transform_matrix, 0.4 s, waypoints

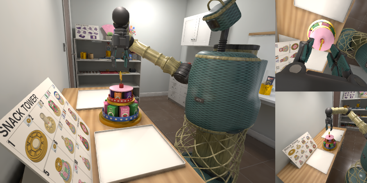R 600 -253 311, 0 0 -100, -95 30 0, 53. Camera 1007 442 400, -58 -76 -29, -80 60 5
matrix: -0.304 -0.953 -0.002 0.600 -0.953 0.304 0.003 -0.253 -0.003 0.003 -1.000 0.311; gripper: 0.053

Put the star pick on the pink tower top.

matrix: -0.303 -0.953 0.004 0.583 -0.953 0.303 -0.003 -0.347 0.002 -0.005 -1.000 0.322; gripper: 0.068
